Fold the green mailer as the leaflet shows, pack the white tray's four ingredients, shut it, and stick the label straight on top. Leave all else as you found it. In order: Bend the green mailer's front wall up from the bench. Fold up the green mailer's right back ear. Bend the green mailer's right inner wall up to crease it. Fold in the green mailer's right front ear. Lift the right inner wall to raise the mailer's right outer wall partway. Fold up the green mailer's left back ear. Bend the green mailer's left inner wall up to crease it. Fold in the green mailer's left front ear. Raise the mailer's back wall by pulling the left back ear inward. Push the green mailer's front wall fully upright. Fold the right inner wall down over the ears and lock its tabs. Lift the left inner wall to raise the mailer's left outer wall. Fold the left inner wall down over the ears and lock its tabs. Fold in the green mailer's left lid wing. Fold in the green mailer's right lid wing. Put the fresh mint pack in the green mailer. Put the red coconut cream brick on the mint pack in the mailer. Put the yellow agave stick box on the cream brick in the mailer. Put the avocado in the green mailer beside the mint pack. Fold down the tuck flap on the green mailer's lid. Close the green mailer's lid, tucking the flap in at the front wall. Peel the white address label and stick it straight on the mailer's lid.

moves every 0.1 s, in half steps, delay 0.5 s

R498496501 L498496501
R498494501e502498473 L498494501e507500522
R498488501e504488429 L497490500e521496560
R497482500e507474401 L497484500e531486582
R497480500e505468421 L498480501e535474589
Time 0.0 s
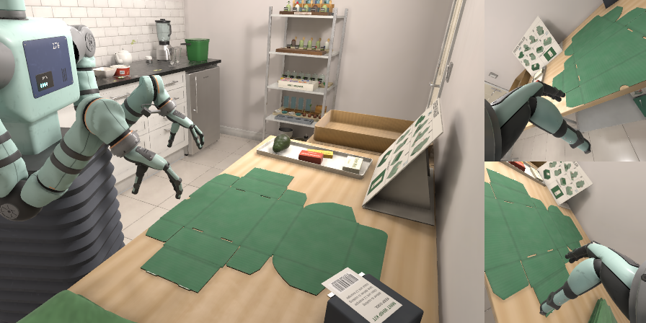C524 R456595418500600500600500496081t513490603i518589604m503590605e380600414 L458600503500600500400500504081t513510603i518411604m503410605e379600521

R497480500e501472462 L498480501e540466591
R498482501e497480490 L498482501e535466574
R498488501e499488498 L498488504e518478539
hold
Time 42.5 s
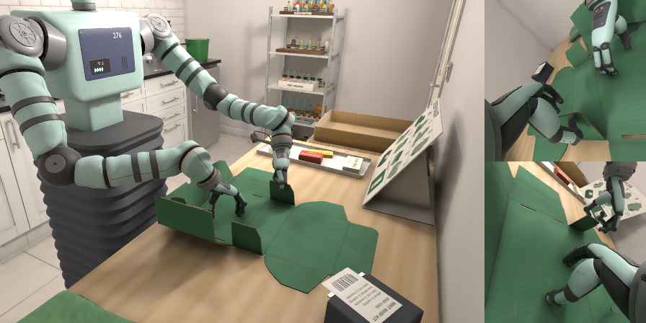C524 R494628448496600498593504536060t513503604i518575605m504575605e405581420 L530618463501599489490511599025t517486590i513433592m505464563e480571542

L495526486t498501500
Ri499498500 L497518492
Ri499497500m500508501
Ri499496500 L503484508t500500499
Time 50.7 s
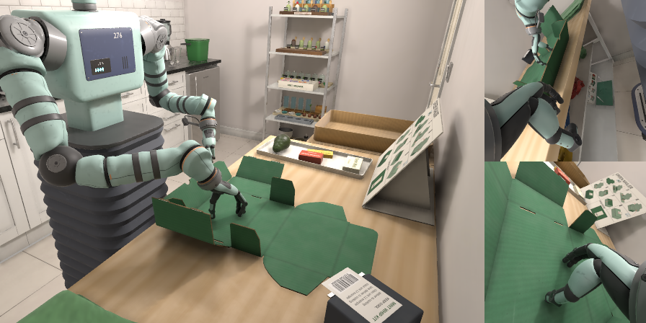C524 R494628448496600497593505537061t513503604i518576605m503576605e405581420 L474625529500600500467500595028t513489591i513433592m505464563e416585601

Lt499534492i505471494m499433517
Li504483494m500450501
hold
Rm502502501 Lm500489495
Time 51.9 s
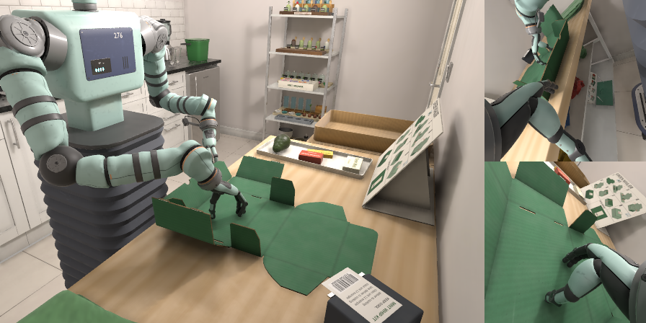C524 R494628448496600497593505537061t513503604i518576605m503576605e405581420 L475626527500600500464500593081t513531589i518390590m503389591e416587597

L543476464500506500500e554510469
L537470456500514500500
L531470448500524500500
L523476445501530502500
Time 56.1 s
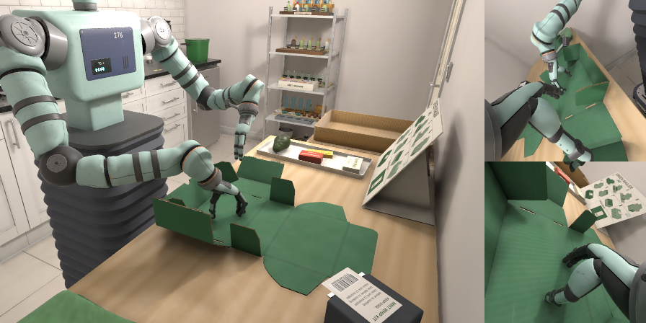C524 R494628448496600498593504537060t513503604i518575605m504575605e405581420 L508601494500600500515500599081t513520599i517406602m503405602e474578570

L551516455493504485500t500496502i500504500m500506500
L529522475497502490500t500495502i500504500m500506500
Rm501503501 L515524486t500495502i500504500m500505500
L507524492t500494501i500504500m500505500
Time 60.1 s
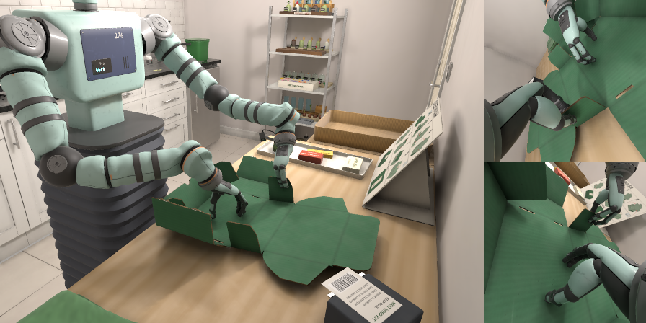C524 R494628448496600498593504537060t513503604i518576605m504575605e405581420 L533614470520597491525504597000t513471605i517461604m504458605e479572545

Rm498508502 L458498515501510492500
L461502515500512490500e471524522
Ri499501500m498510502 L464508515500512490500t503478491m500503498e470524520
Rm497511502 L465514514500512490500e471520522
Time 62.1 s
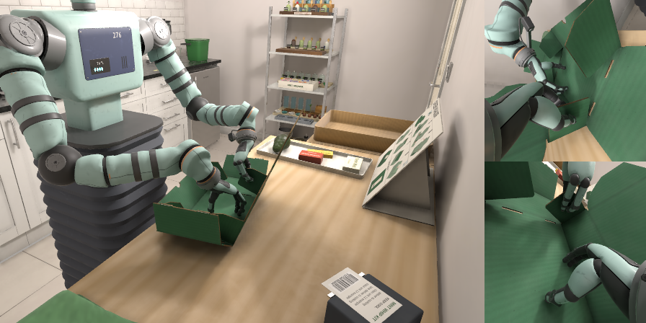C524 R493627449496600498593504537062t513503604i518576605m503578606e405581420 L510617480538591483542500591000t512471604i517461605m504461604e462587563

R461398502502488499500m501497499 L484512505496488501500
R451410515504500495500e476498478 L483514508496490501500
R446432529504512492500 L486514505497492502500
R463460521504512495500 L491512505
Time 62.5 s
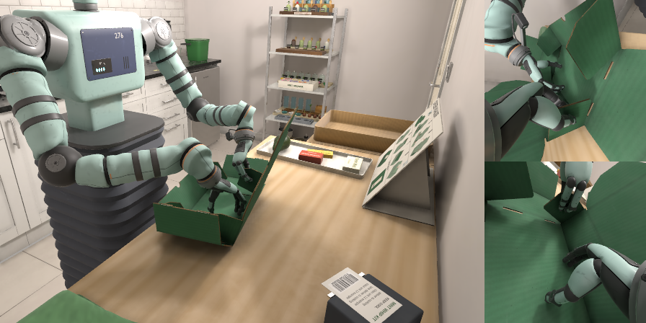C524 R493622447495600497590506542062t513503604i518576605m502579606e404579417 L509618481539591489536496593000t511471604i517461604m504460604e460588564

R486484508 L495508504500496503500
L497506502
Lm500505496
hold
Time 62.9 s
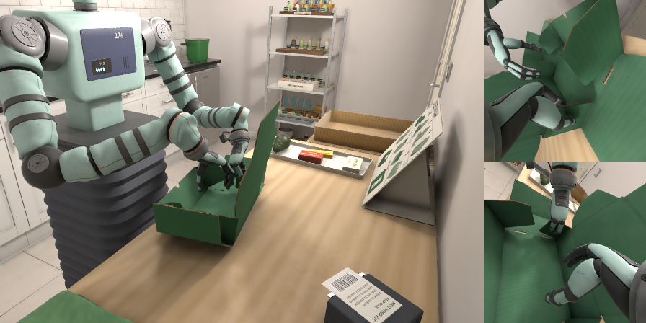C524 R483604450499600498590501543061t513503604i518576605m503576606e399579411 L506619481539591489529499596000t511471604i517461604m504460605e455590565

hold
hold
hold
R497498502
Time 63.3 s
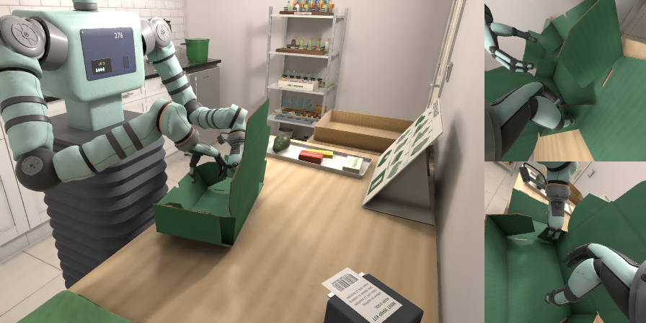C524 R482602451500600499591501541061t513503604i518576605m503576605e398579411 L505620482539591489528500596000t511471604i517461604m504460604e454590565

R497500502
hold
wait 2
R457498516500514500500t500501500i500499500
R415502530500528500500
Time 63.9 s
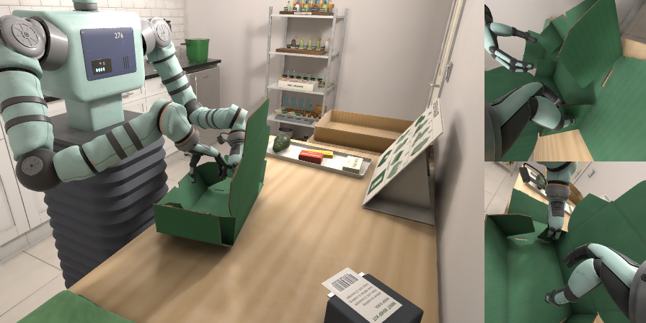C524 R481602452500600499591501541061t513503604i518576605m503576605e398579411 L505620482539591489528500596000t510470604i517461604m503459604e454590565

R403510532499532498500 Lt506479491m501505498
R414522529500530500500
R448548517500520500500 L500504503500500500500
R485566507 L501504502
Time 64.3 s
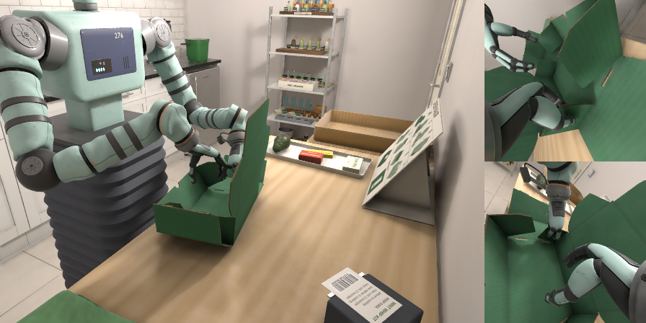C524 R478602453499600499593501537061t513503604i518576605m503576605e395581412 L505620482539591489528500596000t511470604i517461604m503460604e454590565

R516548498
R534516492
R540498490
R540494490 L500506503502500499500
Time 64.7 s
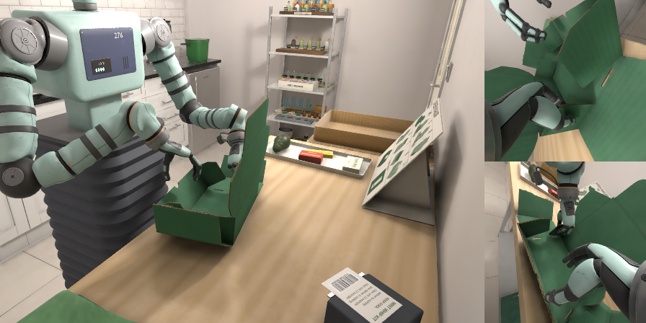C524 R461608459500600500599500517060t513503604i518575605m503576605e379588418 L505620482539591488528500596000t511470604i517461605m503459604e454590565

R540492490 L497508502497498487500
R535492490 L492510503494496472500
R521494494 L492510503492498466500
R507496500 L494512502490500465500e449514512
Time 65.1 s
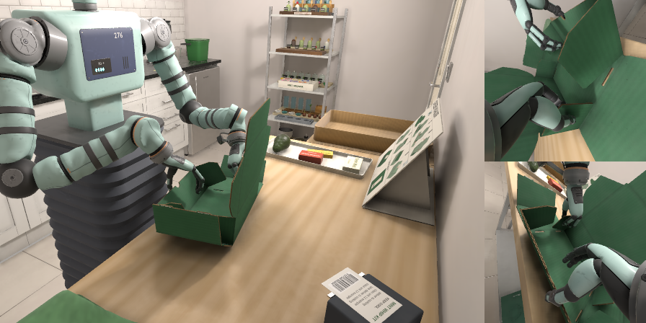C524 R467615457500600499599500517060t513503604i518575605m503576605e382588418 L505620482539591488528500596000t511470604i517461605m503459604e454590565

Rt500502501 L497512502490500465500
Rt500503501 L495510504490500465500
L497510502492500463500
R497492500500498500500 L498510501493500468500
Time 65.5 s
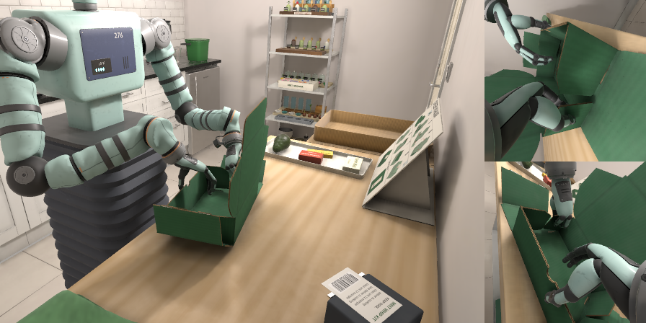C524 R474614455500600499599500517061t513502604i518575605m503576605e388586418 L505620482554583485526500596000t511470604i517461604m503459604e447593568

R489458499500490500500 L497512502497500480500
R481424495500480500500t500500499
R482414473500472500500
R487420454501466502500 Lt503479492
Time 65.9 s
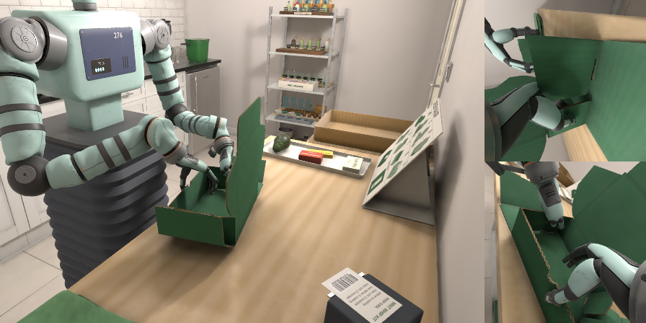C524 R474614455500600499599500517060t513503605i518575605m503576605e388586418 L505621482574564479526501596000t511470604i517461604m503459605e437595571

R494432434501464502500t500499500e505446431 L498510501498500494500
R501442416500462500500e498444436
R503450409500462500500e495446444 L500510503
R505458408502462499500e493450455
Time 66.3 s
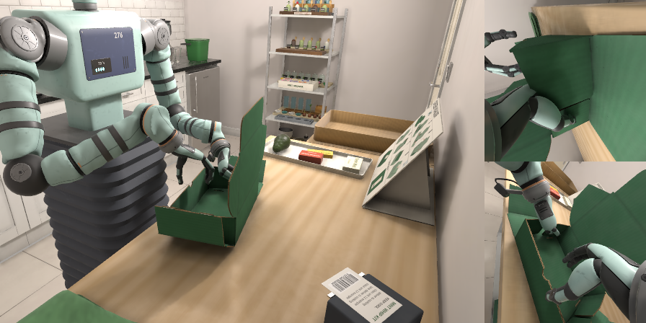C524 R471601453501600499595500530058t513504604i518575605m503576605e389582410 L505621482578559479526500596000t512470604i517461604m503459605e435595572

R503472402506464495500e486466468
R501486396511468491500e481478479
R499496394513468490500e489484486
R500500392511468489500e504482489
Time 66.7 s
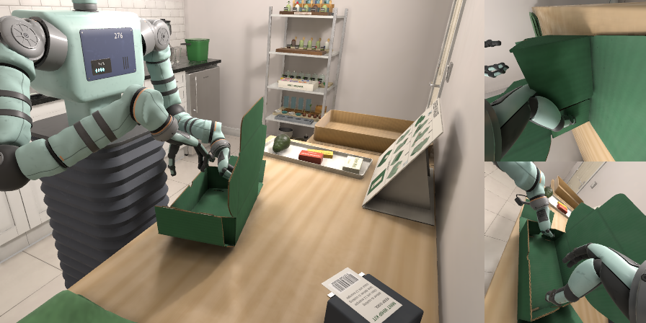C524 R471588436500600499583500556059t513503604i518575605m503576605e389570396 L505621482578559478526501596000t511471604i517461604m503459604e436595572

R499506397513468487500e518482491
R498512406513468487500
R496518432519472488500
R497522460524476489500
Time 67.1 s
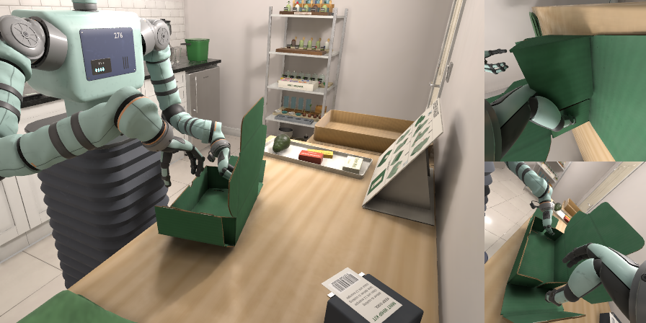C524 R471585413505600508566491575060t513503604i518575605m503576605e386564391 L505621482578558478526501596000t511471604i517461604m503459604e436595572

R496528475526478488500
R495534481524480489500
R496542488521484491500
R498550497515488493500
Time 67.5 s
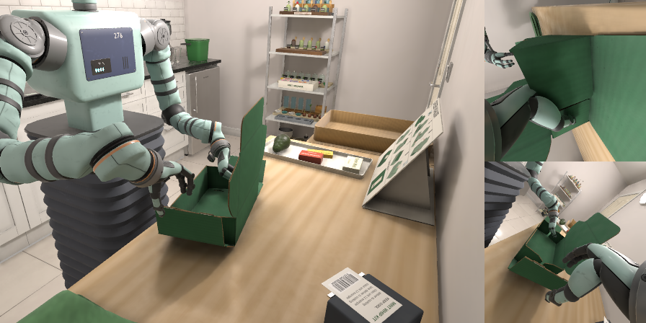C524 R471588393512597523545474585060t513503604i518575605m503576605e392560390 L505621481578558478526501596000t511471604i517461604m503460604e436595572

R500554510508494497500
R503550520503498500500
R502530516
hold
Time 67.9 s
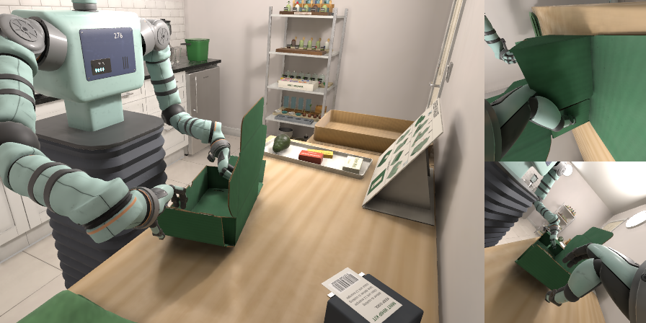C524 R470596389515589544529454584060t513503604i518575605m503576605e403557393 L505621481578558478526501596000t511471604i517461604m503460604e435595572

hold
hold
R510500510500498500500
R520502523504496499500
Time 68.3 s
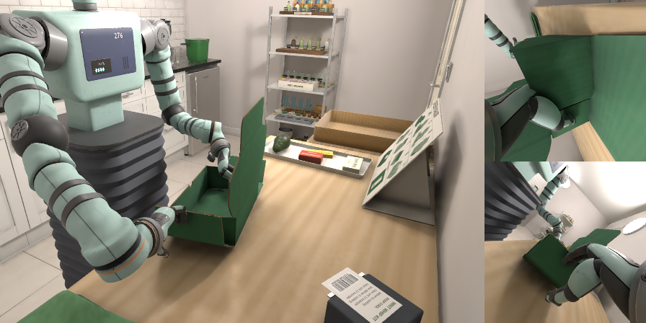C524 R470606391516586548525449582060t513503604i518575605m503576605e412556397 L505621482578558478526501596000t511471604i517461604m503460604e435595572

R522490541509498498500
R518478557512498496500
R512478569516498495500e455566517
R513484576519500495500e474556528
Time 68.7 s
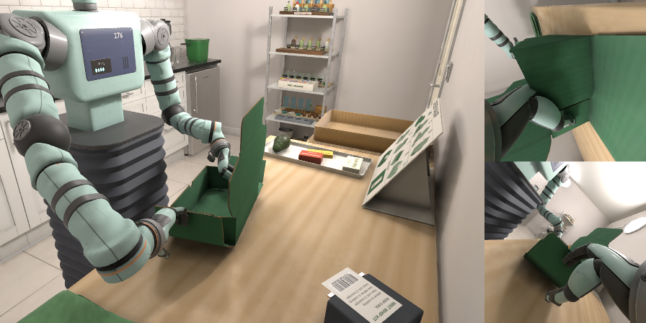C524 R471606392515586548525449583060t513503604i518575605m503576605e414555398 L504621481578558478526501596000t511471604i517461604m503460604e435595572

R516496576516502495500
R518506572514500495500
R514514565i499501500
R513518556500500500500
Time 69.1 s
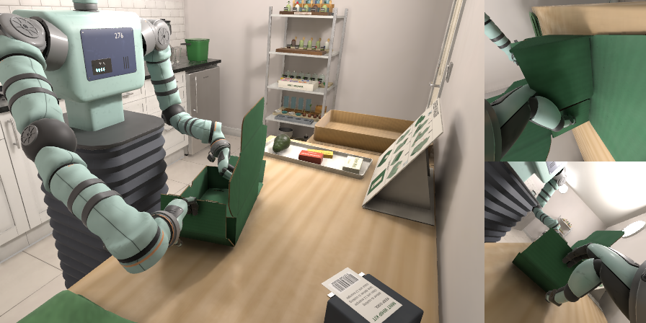C524 R476604403516581556522442578059t513503604i518575605m503576605e411562401 L505621482578558478526501596000t511471604i517461604m503460604e435595572

R511522544490500503500
R510524535481500505500m500499500
R507514522484502505500
Ri501500500
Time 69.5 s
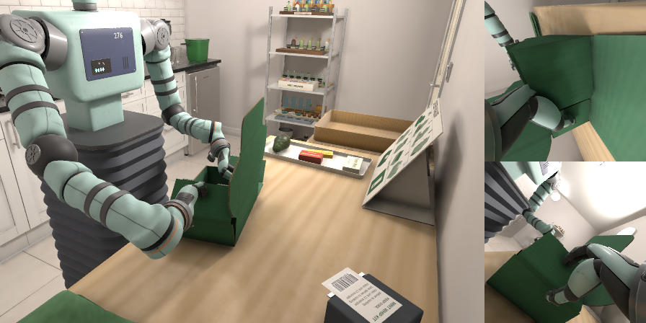C524 R479605419519575563520434572059t513503604i518575605m503576605e409571408 L505621482578558478526501596000t511471604i517461604m503460604e435595572

hold
R500500500
hold
hold
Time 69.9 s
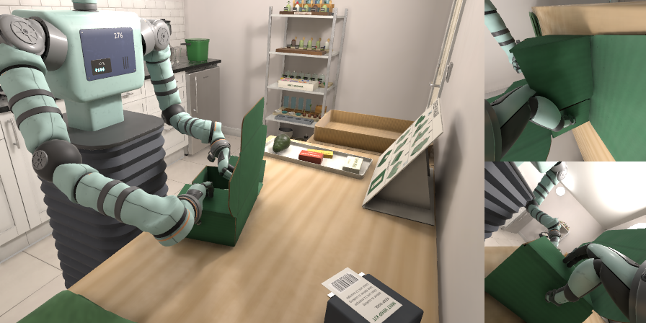C524 R482610426516582555523442578060t513503604i517575605m503575605e408574411 L505621482578558478526501596000t511471604i517461604m503460604e435595572

R500500503487500503500t500502500i500498500m500498500
R501502504473498508500t500508500i500492500m500493500
R502504506467500510500t500512500i500487500m500499500
R502506506465500510500t500512500i500488500m500501500
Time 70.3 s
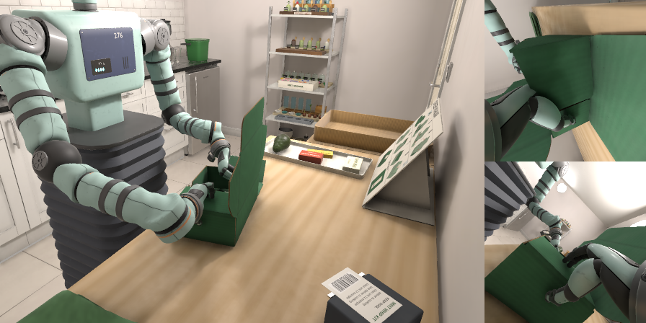C524 R482610426516582555523443579060t513503604i518575605m503575605e408574412 L505621482578558478526501596000t511471604i517461604m503460604e435595572

R501508504466500508500t500507500i500503500
R500510503470500508500i499497500m500496500
R498510501478500507500t500503500
R499510498484500505500t500503499i499493499m500494499
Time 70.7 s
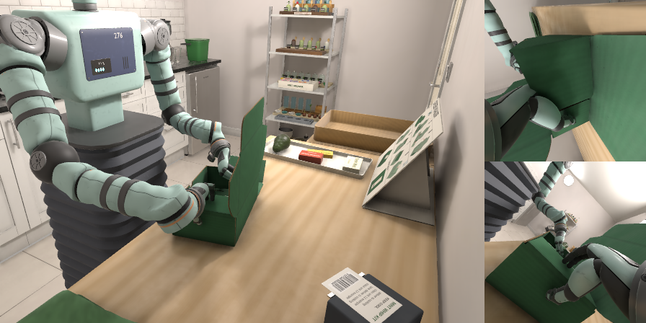C524 R482611426512590541525457587049t513510605i518570605m503572605e406575411 L505621482578558478526501596000t511471604i517461604m503460604e435595572

R499510496490500503500t500504499i500494499m500495499
R496512495494500502500t500504499i500495499m500496499
R496516495496500501500t500504500i500496500m500497500
R499516496496500501500i500496500m500497500
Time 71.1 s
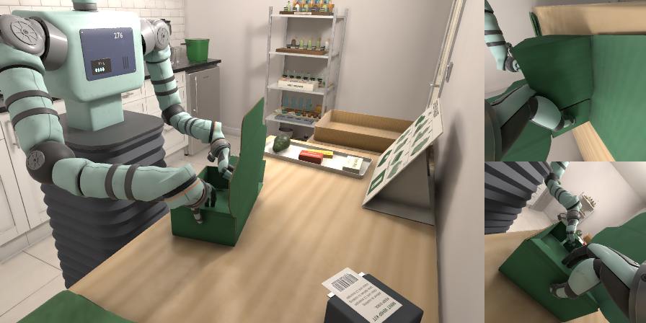C524 R482614426506598520527479594041t513516605i518568606m503571605e406574410 L505621482578558478526501596000t511471604i517461604m503460604e435595572

R499518496496500501500t500503500i500496500
R498518497496500501500t500503500i500495500m500497501
R498510497496500501500t500503499i500494499m500497500
Rt500504499m500497500
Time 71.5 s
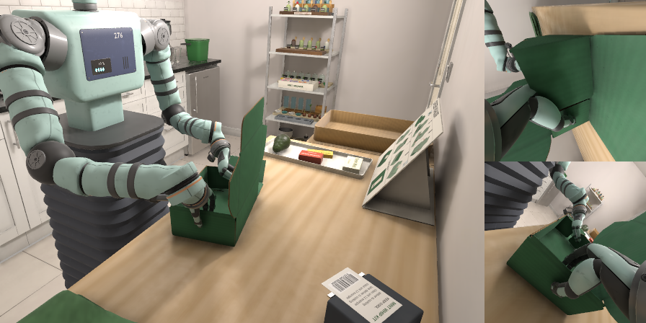C524 R481617425504599515528485595032t513520604i517563605m503566604e406574410 L505621482578558478526501596000t511471604i517461604m503460604e435595572

Rt500504499i500493499
R499498498500500500500t500504499i500493499m500497499 L497492500500500500500
Rt500504499i500492499
Rt501507499i500491499m500496500
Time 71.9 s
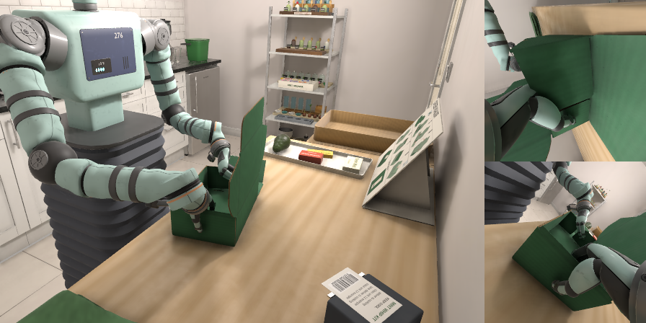C524 R481620424504599512528488595027t513523604i518562605m503563605e406575411 L505621482578558478526501596000t511471604i517461604m503460604e435595572

Rt501508498m500496500
Rt501510497i499490498
Rt501512497i499489498m500495499
R497502500t501513496i499488497m500495499
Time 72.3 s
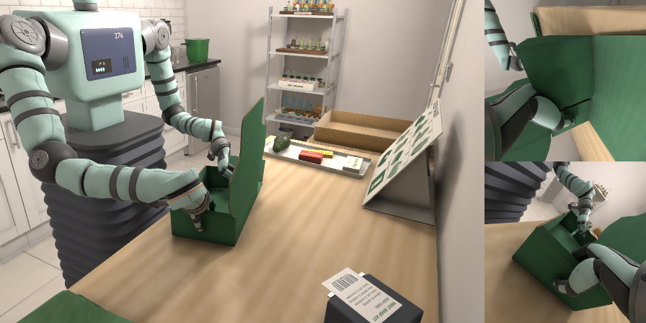C524 R481620424504599512528488595024t513525603i518560605m504562604e406575411 L504620482577560479526501597000t511471604i517461604m503459605e436595572

R497510500497500500500t501514496i500488497m500495499
R494518499496500501500t502515495i500487497m500494499
R494520499494500502500t502515495i500487497
R496520498t502515495i500488497m500495499
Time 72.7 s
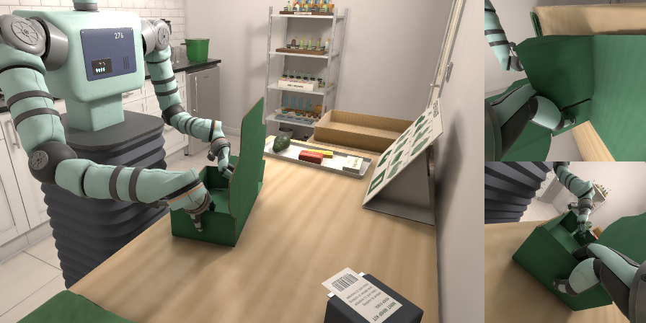C524 R481620424504599512528488595021t513526603i517558605m504560605e406575411 L504620482578559478526501597000t511471604i517461604m503459605e435595572

R497518500t503516495i499488497m500496499
R497516500t503516494i499487496m500496499
Rt503517494i499487496m500495499
R497510502t503517493i500486495m500495499
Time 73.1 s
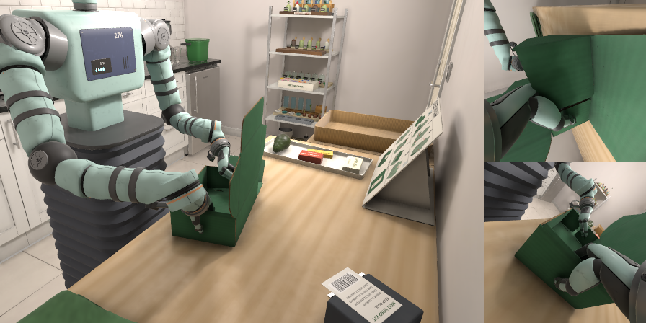C524 R481622423503600509528491596013t513530602i518554604m503556604e406575411 L504620482578559478526501597000t511471604i517461604m503459605e435595572

Rt503517493
Rt503518492i499487495m500496499
R498508504
Rt503519490i499486494
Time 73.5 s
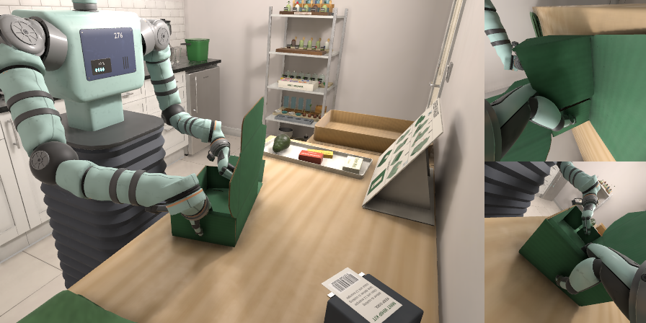C524 R481624422503600508528491596006t513533602i517551604m503553604e406575411 L504620482578559478526501597000t511471604i517461604m503459605e435595572

Ri500485494m501496498
Rt503517492i500486494
R498512504t503515494i500488495m500497499
R498520507t503513495i500489496
R498526507t502513495
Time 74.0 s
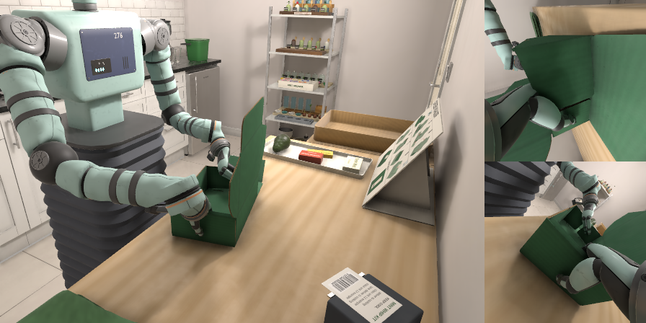C524 R481624422503600508528491596004t513534602i516550604m503551604e406575411 L504620482578559478526501597000t511471604i517461604m503459605e435595572

R499526506t502513495
R498528504i500491497m500499499
R497528502i500492497
R497528502t502514495
R496528501
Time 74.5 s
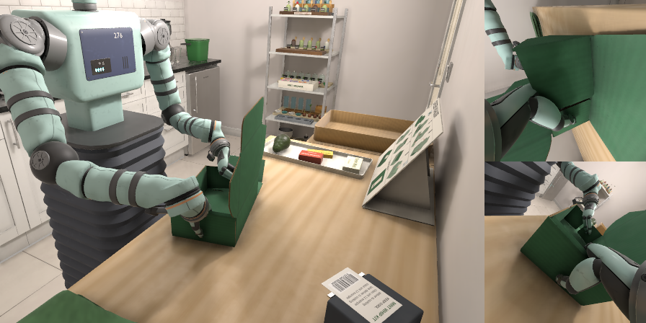C524 R481625423503600508528491596004t513533602i517548604m503550603e406575412 L504620482578559478526501597000t511471604i517461604m503459605e435595572

R496528501i499493498
hold
hold
hold
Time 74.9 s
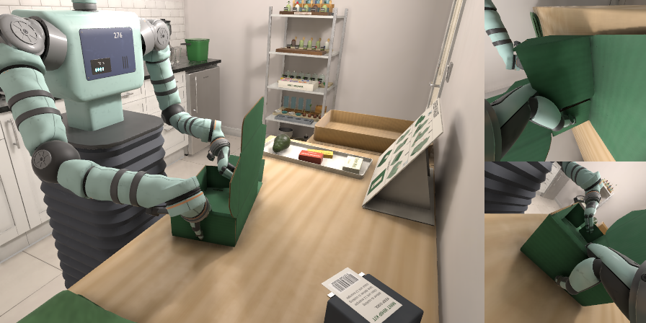C524 R481626423503600507528492596005t513531603i518547603m503550602e407575412 L504620482578559478526501597000t511471604i517461604m503459605e436595572

Ri500494497
hold
R497524500503498500500t503518492i500491496m500499500 L503504498t502484494i499510495m501504497
R497516500497498502500t504527486i500486493m500496498 L503498498t501494498i500503498m500501499
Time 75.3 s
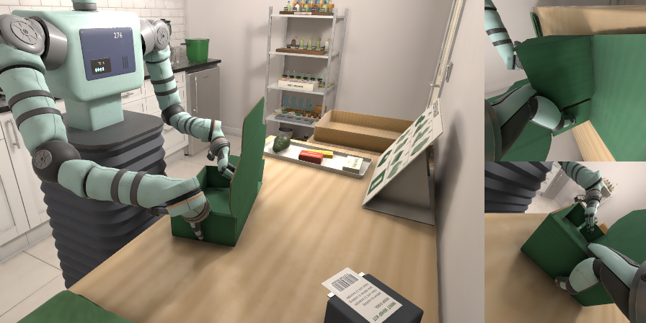C524 R481627423503600507528493596005t512530603i517547604m503550602e407575412 L504620482578559478526501597000t511471604i517461604m503459605e436595572

R496508501491500505500t504528485i500485492m501495498 L502486499t500501500i500499500m500499500
R497508502495500504500t505529485i499483492m501494498 L502482499t500501500m500499500
L500478500t500502500i500498500m500498500
R498506504500500500500 L491450502t500502500i500498500m500497500
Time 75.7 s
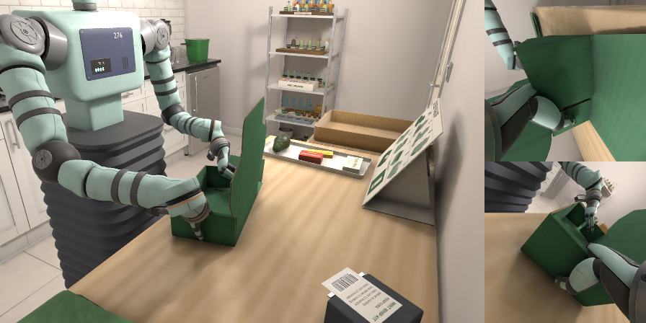C524 R481627423503600506527493596005t512530603i517547603m503549602e407575412 L504620482578559478526501597000t511471604i517461604m503459605e436595572

L483426508500500503500t500505499i500492500m499492500
L481424522498500514500t501509500i499485501m500487501e503498508
L484436538498502530500t501513500i500481501m500484501e517492519
L490460556497504548500t501510500i500484500m500486500e539484541
